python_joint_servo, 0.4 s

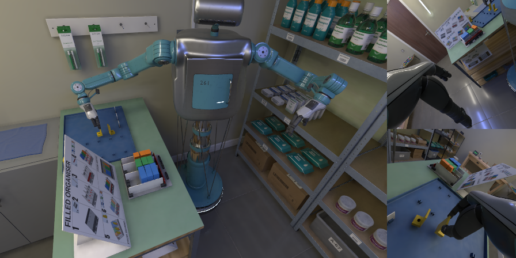R joints -46 36 65 72 96 -87 -86, 58 -614 91, -5 13 -99, 93 37 0, 11, tips 15 28 124, 16 64 125, 7 44 66. L joints 29 63 -9 109 95 -86 -37, 400 329 302, 0 0 -100, -42 91 0, 96, tips 15 12 123, 21 -106 124, 4 -106 125. Torso joints 448. Base. Camera 1044 -264 857, -76 15 -63, 14 99 6
right.servo_j([-0.800, 0.620, 1.128, 1.258, 1.670, -1.510, -1.494])
right.gripper.move(0.011)
right.move_thumb(0.015, 0.028, 0.124)
right.move_index(0.016, 0.064, 0.125)
right.move_middle(0.007, 0.044, 0.066)
left.servo_j([0.511, 1.097, -0.164, 1.900, 1.664, -1.507, -0.643])
left.gripper.move(0.096)
left.move_thumb(0.015, 0.012, 0.123)
left.move_index(0.021, -0.106, 0.124)
left.move_middle(0.004, -0.106, 0.125)
torso.move(0.448)
base.move(0.000, 0.000, 0.000)

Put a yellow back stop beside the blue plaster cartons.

right.servo_j([-0.846, 0.599, 1.175, 1.652, 1.671, -1.497, -1.104])
right.gripper.move(0.000)
right.move_thumb(0.016, 0.042, 0.120)
right.move_index(0.017, 0.051, 0.122)
right.move_middle(0.007, 0.045, 0.062)
left.servo_j([0.513, 1.096, -0.165, 1.900, 1.664, -1.508, -0.643])
